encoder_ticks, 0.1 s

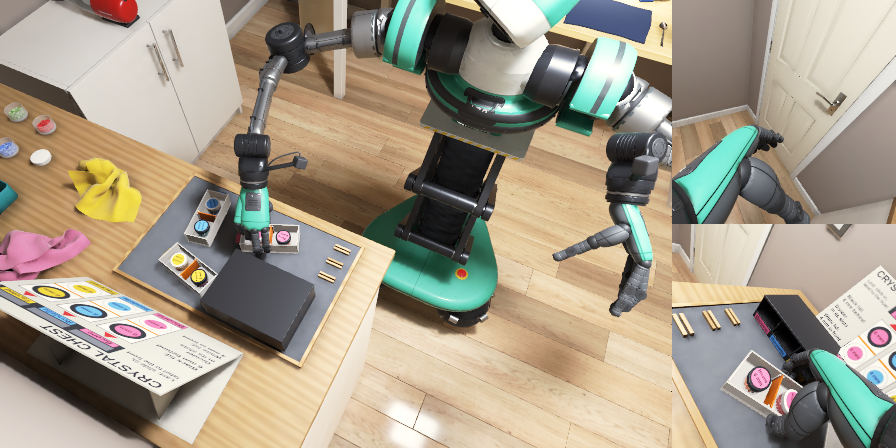R joints 50 70 -44 99 78 -55 -3, 547 -338 42, 0 0 -100, 91 41 0, 55, tips 15 11 124, 24 81 126, 6 81 125, -10 40 65, -22 39 59. L joints 71 73 -36 133 53 -97 134, 499 280 294, 66 -37 -65, -36 -92 17, 96, tips 15 12 123, 21 -106 124, 4 -106 125, -13 -107 122, -28 -104 102. Torso joints 237. Base. Camera 963 56 976, -47 -24 -85, -45 89 0
2615,2850,1547,3169,2931,1422,2009,55,15,11,124,24,81,126,6,81,125,-10,40,65,-22,39,59,2851,2884,1637,3561,2657,948,3571,96,15,12,123,21,-106,124,4,-106,125,-13,-107,122,-28,-104,102,237,0,0,2048

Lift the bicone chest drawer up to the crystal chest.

2615,2850,1547,3170,2931,1422,2009,39,16,26,122,24,76,125,6,75,123,-10,40,62,-20,39,57,2850,2885,1637,3561,2657,948,3571,96,15,12,123,21,-106,124,4,-106,125,-13,-107,122,-28,-104,102,237,0,0,2048
